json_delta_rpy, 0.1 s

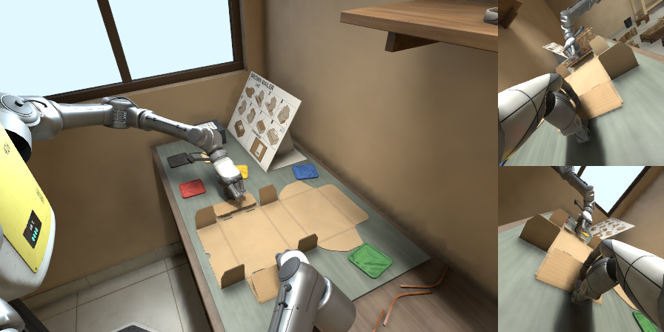R 588 -182 29, 6 33 -94, 17 93 34, 6, tips 17 34 120, 19 66 121, 7 47 77, -11 44 69. L 588 163 18, 4 -26 -97, -17 95 -26, 17, tips 16 -28 122, 17 -74 124, 7 -47 80, -11 -43 71. Base. Camera 362 -557 690, 31 76 -58, 91 -42 -6

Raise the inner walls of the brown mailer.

{"right": {"position": {"x": -0.3, "y": -2.9, "z": -0.4}, "rotation": {"roll": -0.5, "pitch": -0.1, "yaw": 0.0}, "grip": 0.16, "thumb": {"thumb_x": 0.1, "thumb_y": 1.2, "thumb_z": -0.1}, "index": {"index_x": 0.3, "index_y": 1.9, "index_z": 1.2}, "middle": {"middle_x": 0.0, "middle_y": -0.1, "middle_z": -1.3}}, "left": {"grip": 0.15}}
